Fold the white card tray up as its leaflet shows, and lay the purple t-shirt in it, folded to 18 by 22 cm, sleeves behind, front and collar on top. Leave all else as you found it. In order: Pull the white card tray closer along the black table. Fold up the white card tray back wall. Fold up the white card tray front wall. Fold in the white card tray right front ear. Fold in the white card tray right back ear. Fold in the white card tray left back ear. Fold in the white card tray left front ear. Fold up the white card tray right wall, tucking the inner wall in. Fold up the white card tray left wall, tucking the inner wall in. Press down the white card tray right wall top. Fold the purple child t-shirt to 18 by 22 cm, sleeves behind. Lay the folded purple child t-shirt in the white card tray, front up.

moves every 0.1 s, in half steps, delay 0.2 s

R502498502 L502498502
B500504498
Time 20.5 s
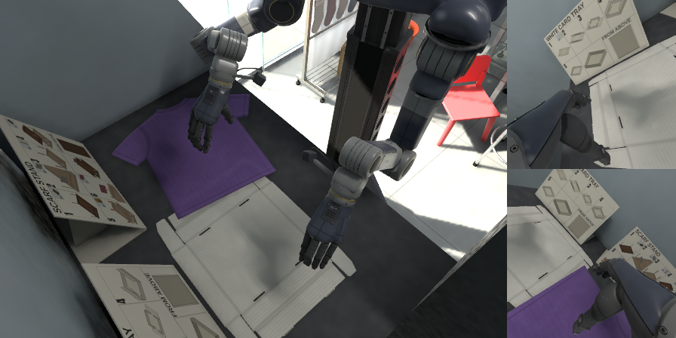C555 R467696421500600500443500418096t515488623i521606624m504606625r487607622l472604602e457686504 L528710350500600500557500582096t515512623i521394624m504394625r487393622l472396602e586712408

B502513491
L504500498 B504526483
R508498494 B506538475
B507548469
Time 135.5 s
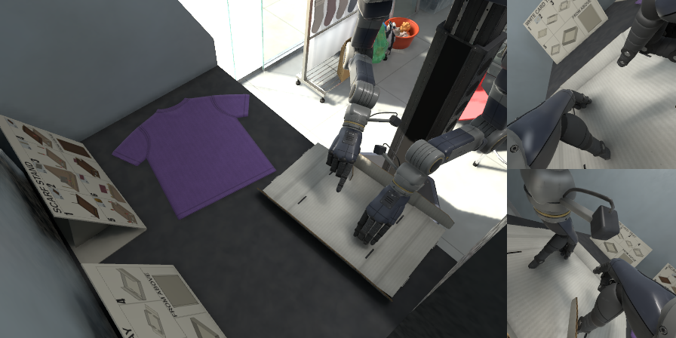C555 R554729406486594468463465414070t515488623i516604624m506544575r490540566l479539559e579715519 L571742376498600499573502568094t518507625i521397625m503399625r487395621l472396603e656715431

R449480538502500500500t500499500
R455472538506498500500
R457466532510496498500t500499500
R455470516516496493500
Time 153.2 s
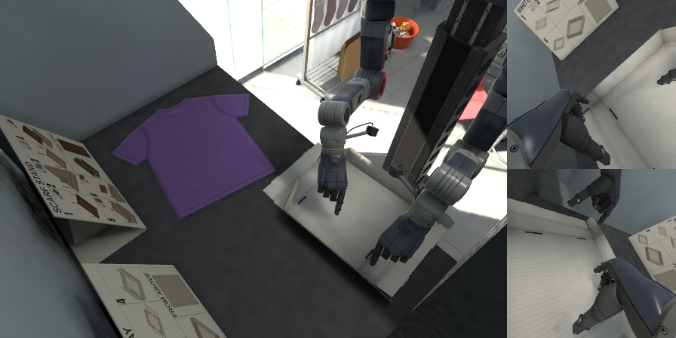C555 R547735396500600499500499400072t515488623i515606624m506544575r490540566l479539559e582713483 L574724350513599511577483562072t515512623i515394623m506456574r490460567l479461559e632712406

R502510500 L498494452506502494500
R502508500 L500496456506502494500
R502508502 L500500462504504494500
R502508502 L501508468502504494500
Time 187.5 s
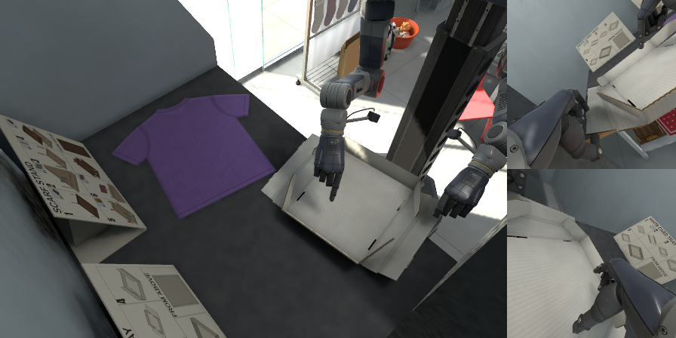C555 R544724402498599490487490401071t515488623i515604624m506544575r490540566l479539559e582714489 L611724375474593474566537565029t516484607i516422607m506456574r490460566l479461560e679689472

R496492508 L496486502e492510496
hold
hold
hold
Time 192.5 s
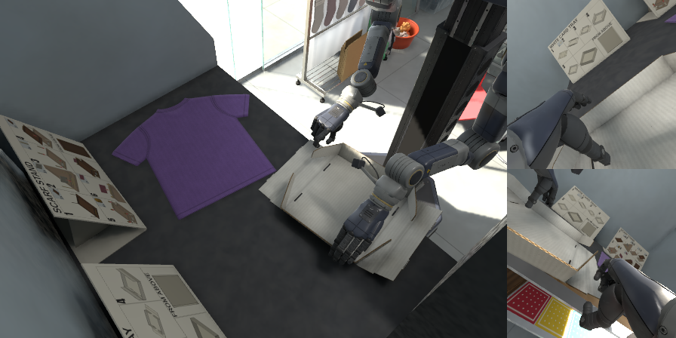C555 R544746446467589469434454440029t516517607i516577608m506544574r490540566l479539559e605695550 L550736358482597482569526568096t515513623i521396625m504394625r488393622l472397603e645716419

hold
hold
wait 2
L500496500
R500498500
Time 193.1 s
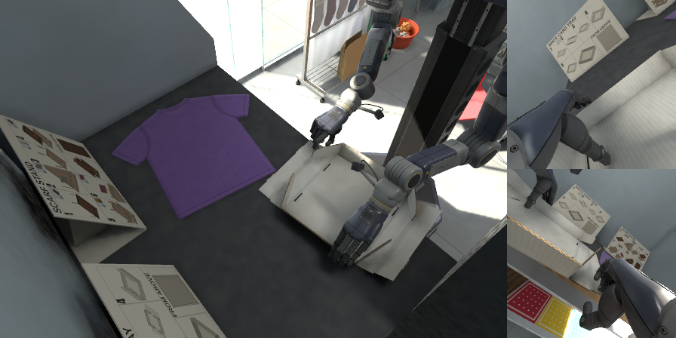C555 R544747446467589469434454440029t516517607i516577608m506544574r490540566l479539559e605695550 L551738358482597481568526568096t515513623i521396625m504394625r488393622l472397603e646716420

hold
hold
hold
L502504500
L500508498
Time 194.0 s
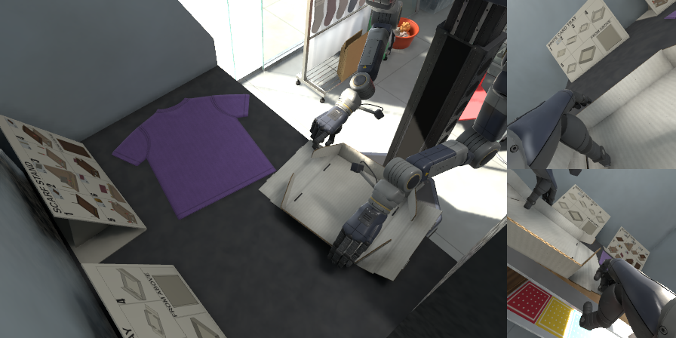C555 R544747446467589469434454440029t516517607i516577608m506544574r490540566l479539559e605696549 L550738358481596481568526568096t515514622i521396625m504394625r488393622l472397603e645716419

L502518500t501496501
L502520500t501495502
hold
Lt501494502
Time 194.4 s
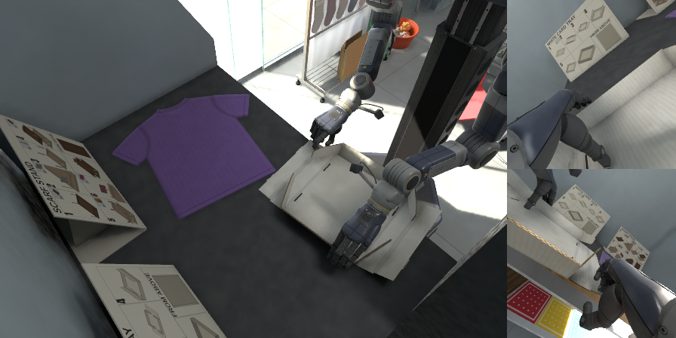C555 R544747446466589469434454440029t516517607i516577608m506544574r490540566l479539559e605696549 L550739358482597482568525568096t514515622i521396625m504394625r488393622l472397603e645716419

hold
Lt502493502
hold
R498500494500498500500 L504508500
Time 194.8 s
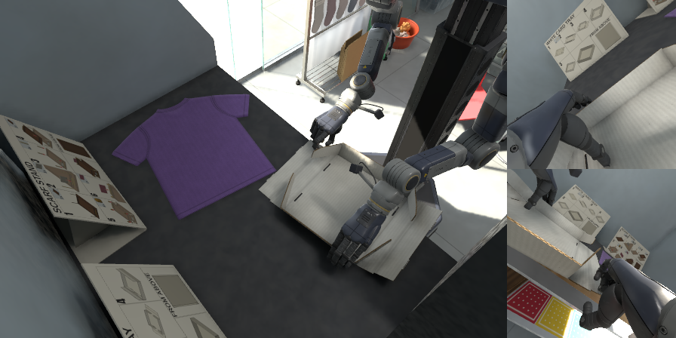C555 R544747446466589469434454440029t516517607i516577608m506544574r490540566l479539559e605696549 L550739358482597483569525568096t514514622i521396625m504394625r488393622l472397603e644716418

R493500486 L502498500t502493502
R489498482500498500500 L500494506496498502500
R489498484500496500500 L499494514496496504500t501497501
R491500486 L499496522498494504500t500503499
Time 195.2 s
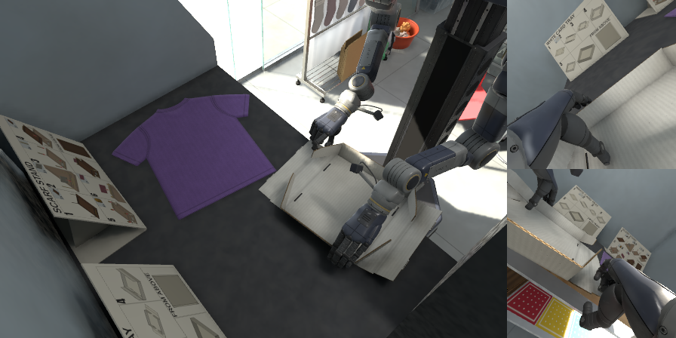C555 R543747444467589468435454439029t516517607i516577608m506544574r490540566l479539559e604697549 L550738358483597482568525568096t516510623i521396625m504394625r488393622l472397603e645716419

R489498486 L499496524498494502500t499504499
R489498486 L501502520498494500500t499503500
R489498486 L501510514
R494500490 L502510508t500501500
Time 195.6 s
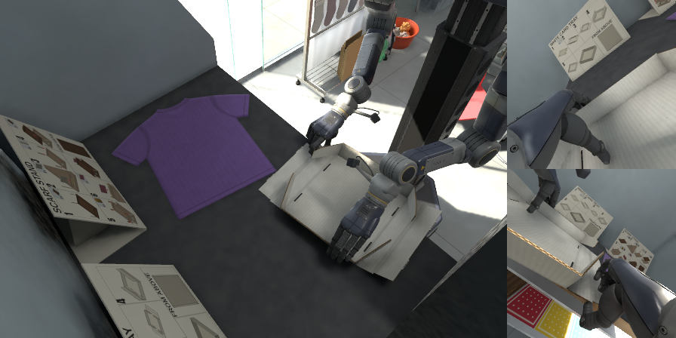C555 R540747441467589468436454438029t516517607i516577608m506544574r490540566l479539559e601700546 L549738362482596480565527571096t515511623i521396625m504394625r488393622l472397603e646716420

Lt501501500
hold
Lt502503499i501499500
Lt503504499
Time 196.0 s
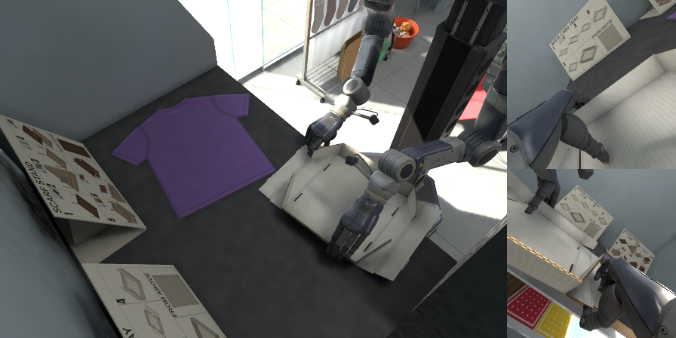C555 R539747439468589468436455438030t515516607i516577608m506544574r490540566l479539559e599701545 L549738363482596480564527572096t514510624i521395624m504394625r488393622l472397603e646716421

L500516502
L500520500t504504499
L502522500t504504499
Rt501501499 L502524500t505504499
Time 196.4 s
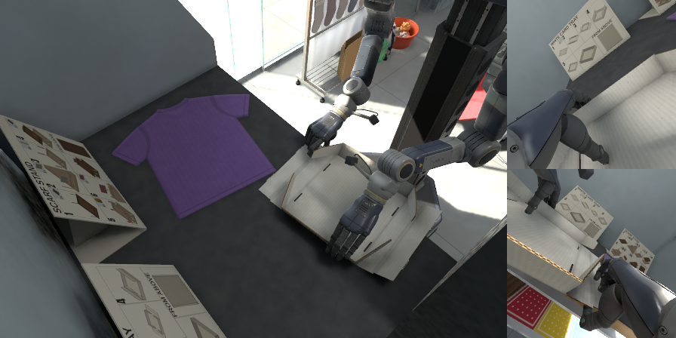C555 R539747439468589468436455438030t515516607i516577608m506544574r490540566l479539559e599701545 L549738363482596480565527572096t513511623i522394624m504394625r488393622l472397603e646716420

hold
L504526502t506503499
L504526502
Lt507503499
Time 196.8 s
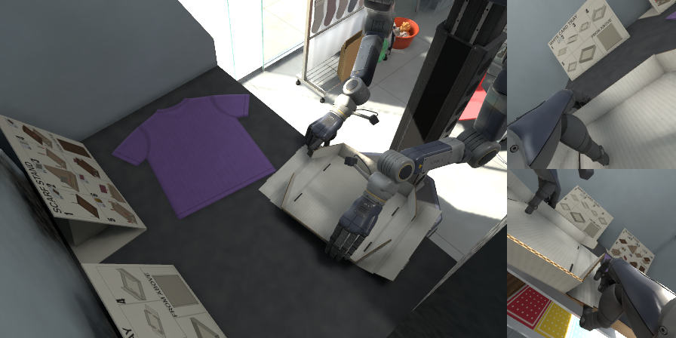C555 R539747440468589468436455438029t516516607i516577608m506544574r490540566l479539559e599701545 L549738363483597481565526572096t513512623i522394624m504394625r488393622l472397603e645716420

L502528502t509503499
L502528502498498502500t506503499
Lt506502500
hold
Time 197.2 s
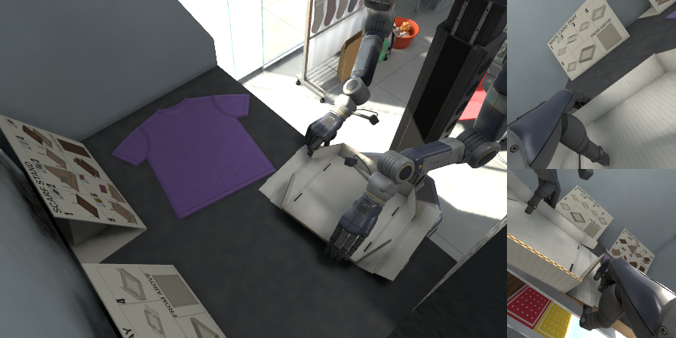C555 R539747440468589468436455438029t516516607i516577608m506544574r490540566l479539559e599701545 L549738363483597481565526571096t513513622i522394624m504394625r488393622l472397603e645716419

Lt508502500
Lt509501500
Lt510501500
R498492498t501501500 Lt510501500
R498482498 Lt510501500
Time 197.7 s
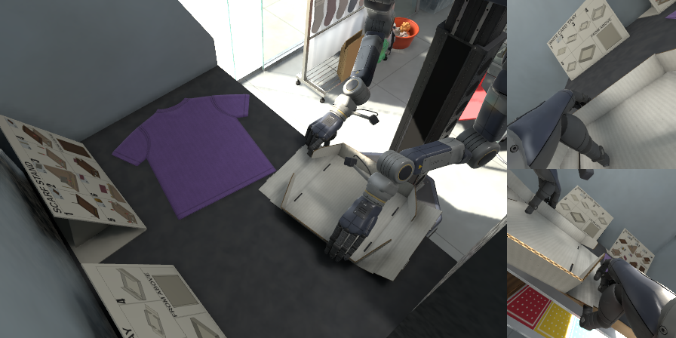C555 R539747440468589468436454438029t516516607i516577608m506544574r490540566l479539559e599701545 L549738363483597481565525572096t513513623i522394624m504394625r488393622l472397603e645716419

R496478498500498500500
R494474498500494500500 L504528504t510500500
R490470498498490502500
R486466499496488502500t498502498
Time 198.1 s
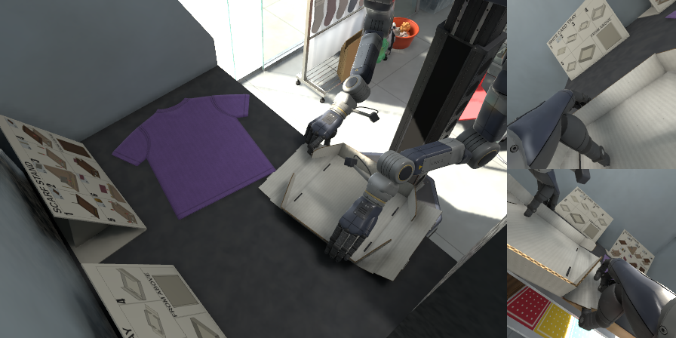C555 R539744440468589468437455437030t518515608i516577608m506544574r490540566l479539559e598701546 L549738362483597481565525571096t514513623i522394624m504394625r488393622l472397603e645716419

R484458499496484504500t497504497
R490456498498482504500t497503497 Lt509500500
R496452496496484504500t497503497 Lt508500500
R502452496492486504500 L504530506t507499500
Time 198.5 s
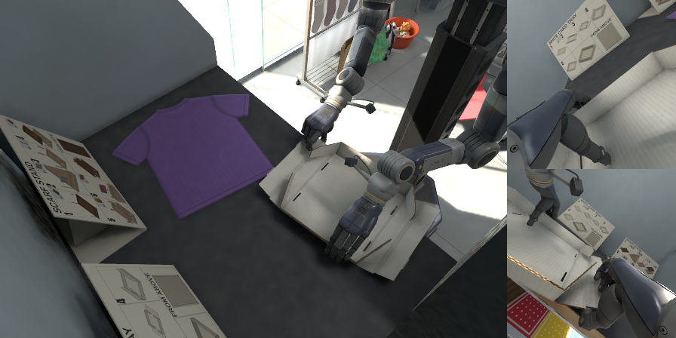C555 R536738439470588463445452432030t517516608i516577608m506544574r490540566l479539559e593700549 L549738362483597482565525572096t516513623i522394624m504394625r488393622l472397603e645716419

R512456492492486504500r500500501 L506532506t506499500
R519460485494486502500t499502497 L506532506
R516476489496490502500m500499501 Lt505500500i499501500
R508490496 L504530504t505500500
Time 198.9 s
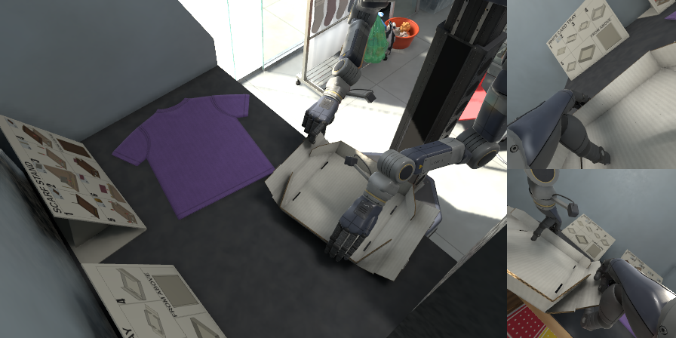C555 R538728437471584455455446429028t514517607i516577608m506544573r490540566l479539560e586697554 L549738363483597482565525572096t515512623i522394624m504394625r488393622l472397603e644716419

Rt502501497m501499501
R502496498t503501497 L506528502
hold
Rt503501497m500499501
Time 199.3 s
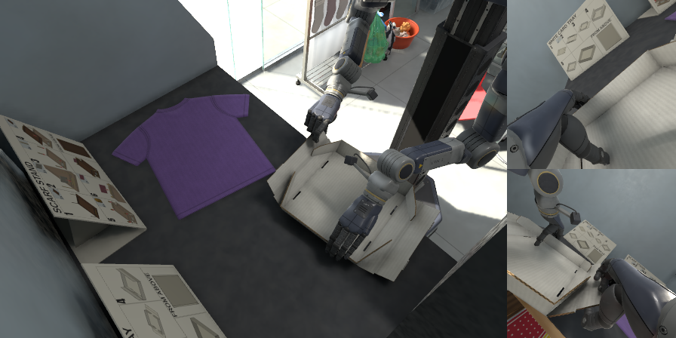C555 R539726436471583453458444428028t514517607i516577608m506544574r490540566l479539560e585697555 L549737363483597482565525572096t514512623i521395624m504394625r488393622l472397603e644716419

Rt503501497
Rt504500497 L504528502t506500499
hold
Lt504499500
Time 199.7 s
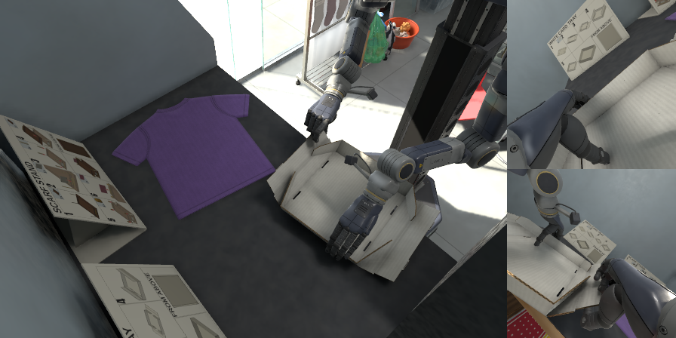C555 R539726437471583453458444428028t515517607i516577608m507543574r490540566l479539560e584696555 L549737363483597482565525572096t514511623i521395624m504394625r488393622l472397603e645716419

Rt503500498 L504526504t504497501
Rm499500502 Lt505497501
Lt504498501i501500500
Rt504500498 Lt505498501
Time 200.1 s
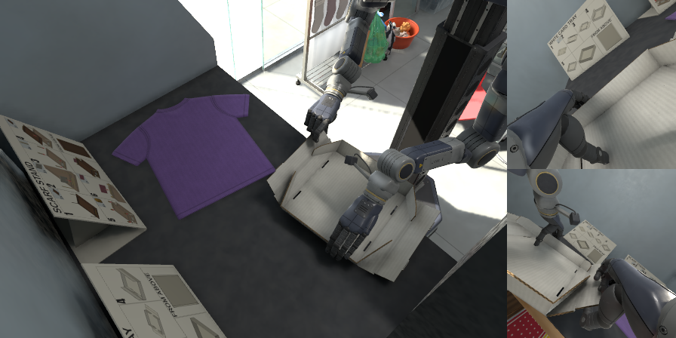C555 R539726437471583453458444428028t515517607i516577608m507543574r490540566l479539560e584696555 L549737363483597481565525572096t513510622i521394624m504394625r488393622l472397603e645716419

Lt503498500
Lt505499500
Li500501500
Li500502500
Rt504499498 Li500503501
Li500506502
Li500508503
Rm500500502
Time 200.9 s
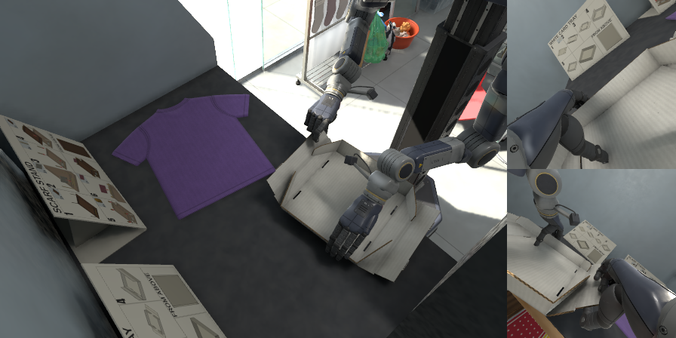C555 R539726437471583453458444428028t516517607i516577608m506543574r490540566l479539560e584696555 L549738363483597481565525572096t513510622i521395624m504394625r488393622l472397603e645716419

Lt504498501
Rm501500502 L504526502i500507501
Lt506498501
L506526502t505497501i500506501
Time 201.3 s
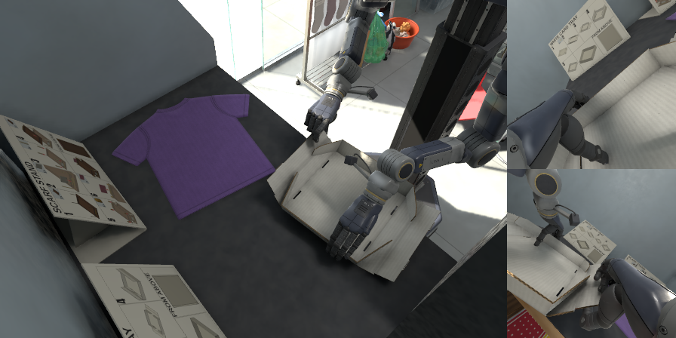C555 R539726437471583453458444428028t516516607i516577608m506543574r490540566l479539560e584696555 L549737363483596480565526572096t513511622i521397625m504394625r488393622l472397603e645716420

Rm500501502 Lt504497501i500505501
Lt506498501i499506502
Lt505498501i499507502
Lt504497501i499508502
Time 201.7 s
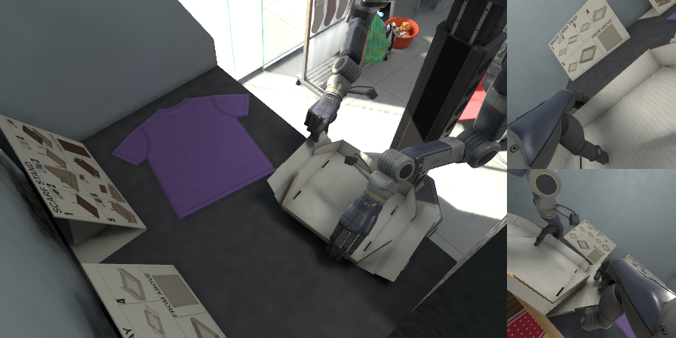C555 R539726437471583453458445428029t516516607i516577608m507543574r490540566l479539560e584696555 L549737363483597481565526572096t513511622i521400625m504394625r488393622l472397603e645716420

Lt506497501
Rm499500501
Lt505497501
Lt506497501
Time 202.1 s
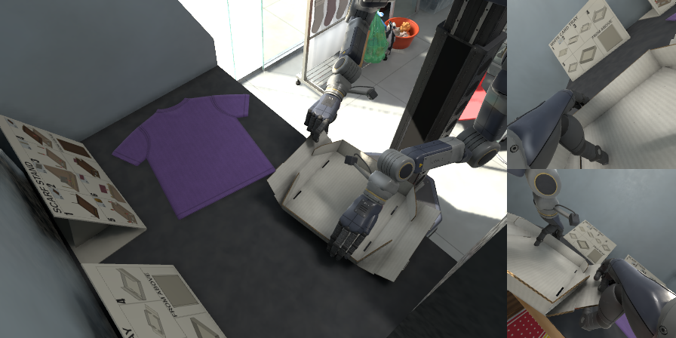C555 R539726437471583453458445428029t516516607i516577608m507544575r490540566l479539560e584696555 L549737363482596480565527571096t513511622i520401626m504394625r488393622l472397603e645716420

hold
Lt505497501i500507501
Lt506497501
Lt501497501i500507501
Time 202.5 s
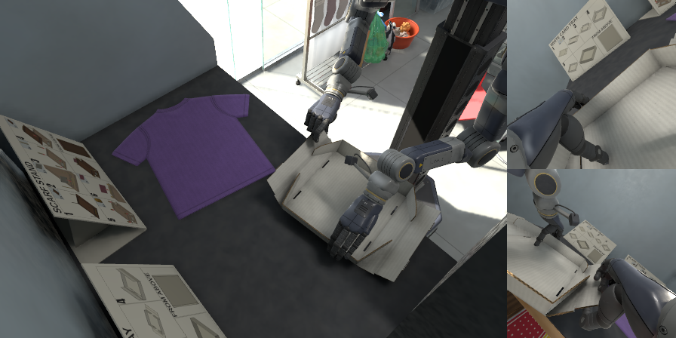C555 R539726437471583453458445428029t516516607i516577608m506543574r490540566l479539560e584696555 L549737363482596480565527571096t513511622i520402626m504394625r488393622l472397603e645716420

Rt503500498 Li500507502
Lt506498501
Lt504498501i501505501
Li501503500
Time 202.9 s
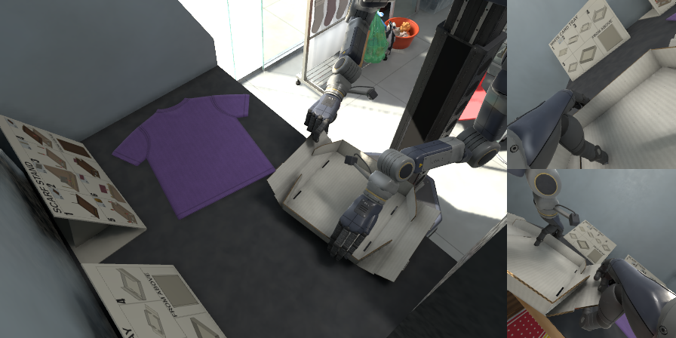C555 R539726437471583453458445428029t516516607i516577608m506543575r490540566l479539560e584696555 L549737363482596480564526572096t513511622i520405627m504394625r488393622l472397603e645716420

Li500501500
Lt506498501i500501500
Rm500501501 Lt504498501
Lt505498501i500501500
Lt504498501i500501501
hold
Rt502500498 Li500500499
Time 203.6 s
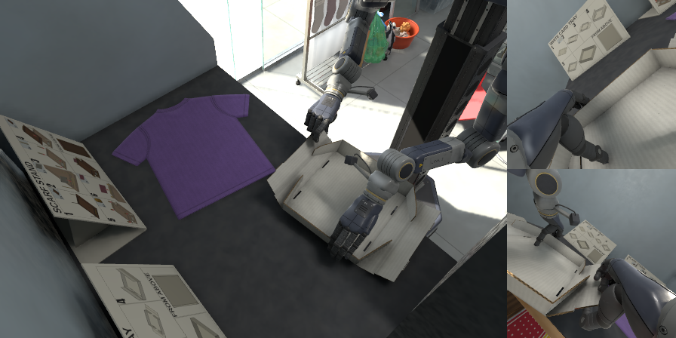C555 R539726437471583453458445428029t516516607i516577608m506544574r490540566l479539560e584696555 L549737363483597481565526572095t513510622i521405627m504394625r488393622l472397603e645716419

Rm500500501 Lt506498501i500501500
Lt505497501i500499499
Rm500499500 Lt504497501i500498499
Lt506497501i500496498
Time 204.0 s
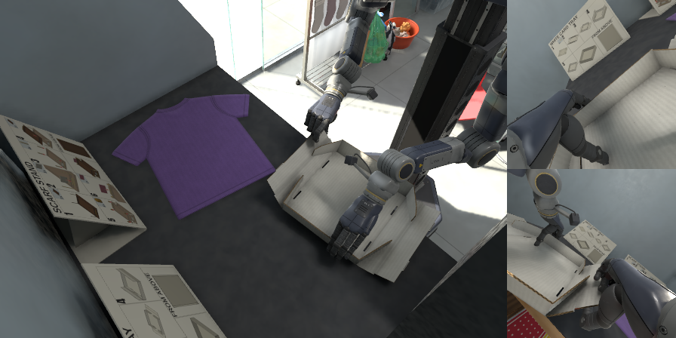C555 R539726437471583453458445428029t516516607i516577608m506544574r490540566l479539560e584696555 L549737363482597481565526572096t513511622i521402627m504394625r488393622l472397603e645716419

Lt505497501i500495498
Lt503497501i500494498
Lt505498501i500494498
Li500494498
Li500495498
Lt501498500
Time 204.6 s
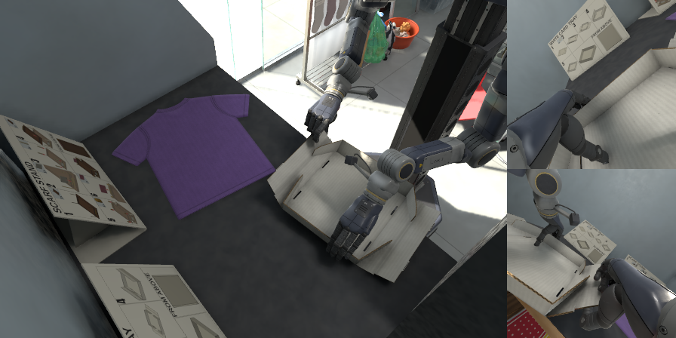C555 R539726436471583453458445428029t516516607i516577608m506544574r490540566l479539560e584696555 L549737363483597481565526572096t513510622i521397625m504394625r488393622l472397603e645716419

Rt503501497 Lt505498500i500498499
Lt504498501
hold
Lt501498501i501497499
Lt505498501
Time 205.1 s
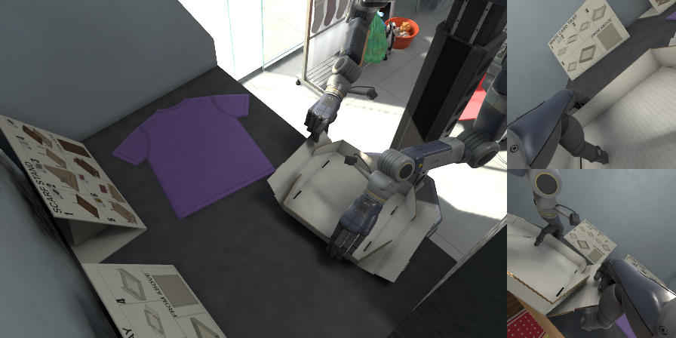C555 R539726436471583453458445428029t516517607i516577608m506544574r490540566l479539560e584696555 L549738363483597481565525572096t513510622i521396625m504394625r488393622l472397603e645716419

Lt501498501i501496499
Lt506498500i500498499
Rt502500498 Lt505498501i499500500
Lt504498500
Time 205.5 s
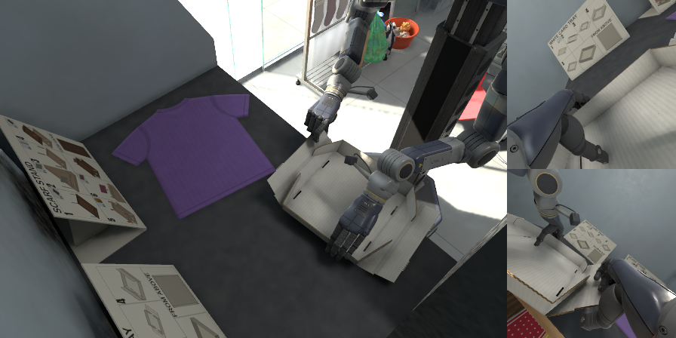C555 R539726437471583453458445428029t516517607i516577608m506544574r490540566l479539560e584696555 L549737363483597481565525572096t513510622i521394624m504394625r488393622l472397603e645716419

Lt506498501i500501501
Lt503498501
Lt504498501i500502501
Lt503498501
hold
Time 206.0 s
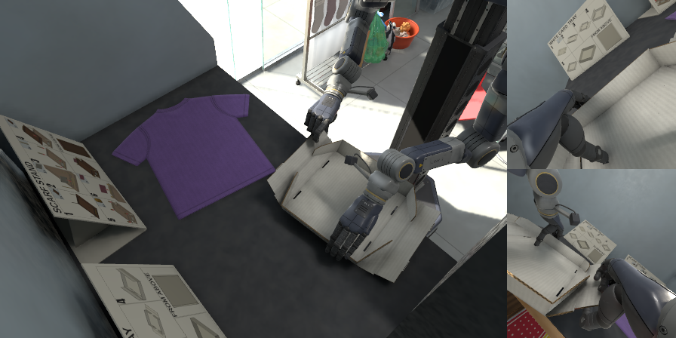C555 R539726437471583453458445428029t516516607i516577608m506544574r490540566l479539560e584696555 L549738363483597481565525572096t513510622i521394624m504394625r488393622l472397603e645716419

Lt506498501
R504498496502502500500 Lt505498501
R508498494502500506500 Lt506498501
R510498494502498512500 Lt505498501
R510498494503498514500m499499500 Lt503498501i501502501
R510498492505498514500 Lt505498500
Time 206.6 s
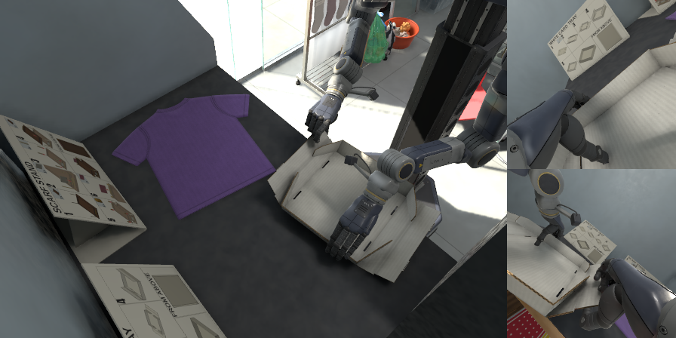C555 R539726436469583453459444428029t516516607i516577608m506544574r490540566l479539560e586697554 L549738363483597481565525572096t513510622i521394624m504394625r488393622l472397603e645716419

R512498492505498514500 Lt504498500
R512498494503500514500 L504526500t505498500
R512498494503500516500 Lt504498501i499502501
R512498490503498514500
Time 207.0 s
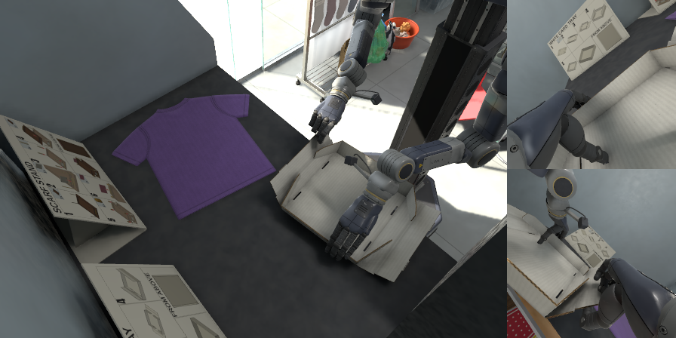C555 R541726435461580454468442426029t516516607i516577608m505543575r490540566l479539560e591698553 L549738363483597481565525572096t513510622i522394624m504394625r488393622l472397603e645716419

R512496488502498510500t501500498e510504492 Lt506498501
R512492488500500508500m501500499e506504494 L504524500t506498501
R513490485500500506500e510504492 Lt505498501i499501500
R513490483500500504500t502501498 L504526500t504497501
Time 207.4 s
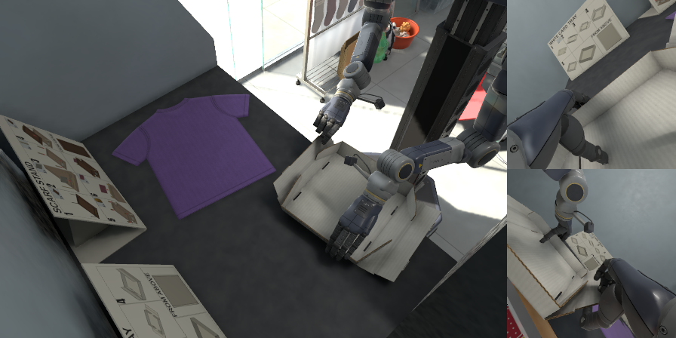C555 R542725434453576455475440424029t516516607i516577608m505543575r490540566l479539560e597698550 L549738363483597481565526572096t512511622i521395624m504394625r488393622l472397603e645716419

R513488483500500504500
R509490486498500504500m500499498 Lt507498501i500499500
R506494490 Lt505498501
Lt506498501i501499500
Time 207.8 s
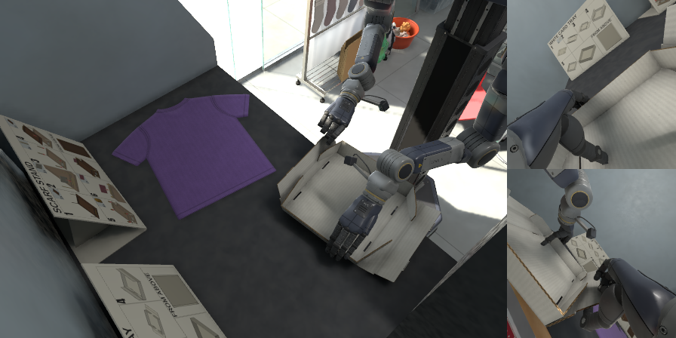C555 R545723432450574455479439424029t515516607i516577608m506544575r490540566l479539560e599699549 L549738363483597481565525572096t512511622i520396624m504394625r488393622l472397603e645716419

Rt504502497 Lt506498501
Rm501499498 Lt505498501
Rt505496505i499508510 Lt506498501i500501500
R502498490t506487516i499513518 Lt505498501
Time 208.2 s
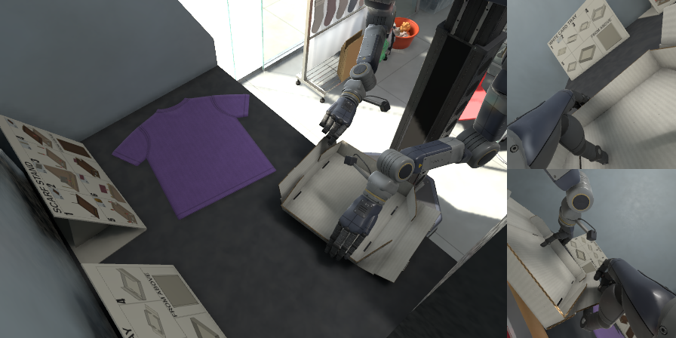C555 R545723431449573455480438424030t515516607i516577608m506544575r490540566l479539560e600699548 L549738363483597481565525572096t513511622i521393624m504394625r488393622l472397603e645716419

R502500488t502477516i499522514 Lt502497500
R502504492t502477507i501518504m499500501 Lt506497501
R500504494t504486500i501511499 L504522500t502497501
R498502494t506495499 L504524500
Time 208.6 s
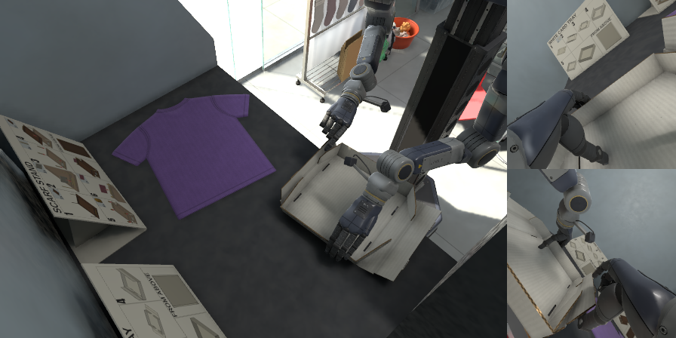C555 R545722430449573454479438425053t517501623i514595625m507543573r490540566l479539560e599699547 L549739363483597481565525572096t512511622i521395624m504394625r488393622l472396603e645716419

R498500494500500498500t504499500 Lt502497501
R498498492500502494500t503501500 Lt507497501
R496496492498502490500t502503500 L504526498
R494494492498502488500t503505501
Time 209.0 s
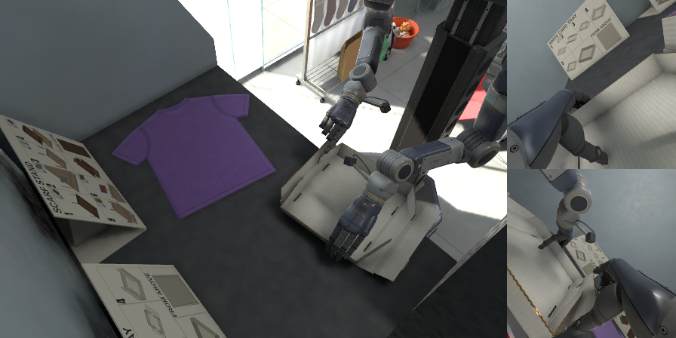C555 R545722429450573454479438424073t518485622i515604624m506543574r490540566l479539560e598700547 L549739363483597481565525572096t512511622i521394624m504394625r488393622l472396603e645716419

R494492492498504488500t502505501 Lt502497501
R494490494498504488500t501505501 Lt506497501
R494490494498502488500t499505501
R494490494498502490500t498503501 Lt507497501
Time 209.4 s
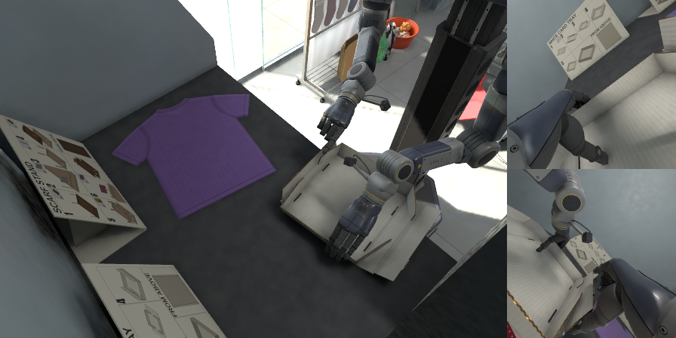C555 R544721428455576453473439426071t519487622i515604624m506543574r490540566l479539560e593702547 L549739363483597481565525572096t512511622i521394624m504394625r488393622l472396603e645716419

R492488494498502490500t501502501
R492486494498502488500
R494486494498502488500t502502500
R494488494498504488500
